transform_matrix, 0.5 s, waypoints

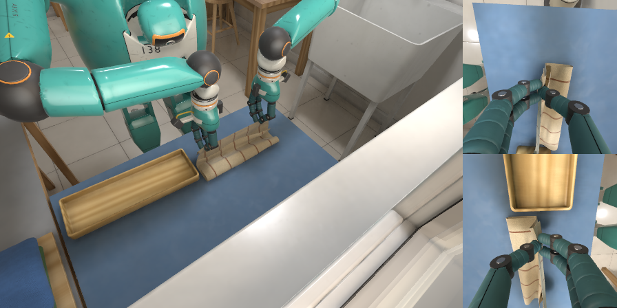R 371 -21 69, 0 0 -100, -100 1 0, 0, tips 0 -6 146, 12 5 147, -12 6 147. L 368 169 71, 0 0 -100, 100 1 0, 0, tips 0 5 146, 12 -5 147, -12 -5 147. Base. Camera 775 -249 615, -49 38 -78, 57 82 5
right matrix: -0.015 -1.000 -0.001 0.371 -1.000 0.015 -0.003 -0.021 0.003 0.001 -1.000 0.069; gripper: 0.000; thumb: 0.000 -0.006 0.146; index: 0.012 0.005 0.147; middle: -0.012 0.006 0.147
left matrix: -0.015 1.000 -0.004 0.368 1.000 0.015 0.002 0.169 0.002 -0.004 -1.000 0.071; gripper: 0.000; thumb: 0.000 0.005 0.146; index: 0.012 -0.005 0.147; middle: -0.012 -0.005 0.147
base: 0.000 0.000 0.000

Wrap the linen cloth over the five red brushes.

right matrix: -0.015 -1.000 -0.003 0.450 -1.000 0.015 -0.004 -0.022 0.004 0.003 -1.000 0.057; thumb: 0.000 0.007 0.140; index: 0.012 -0.004 0.143; middle: -0.012 -0.004 0.143
left matrix: -0.015 1.000 -0.004 0.447 1.000 0.015 0.002 0.171 0.002 -0.004 -1.000 0.057; thumb: 0.000 -0.007 0.140; index: 0.012 0.006 0.142; middle: -0.012 0.004 0.142
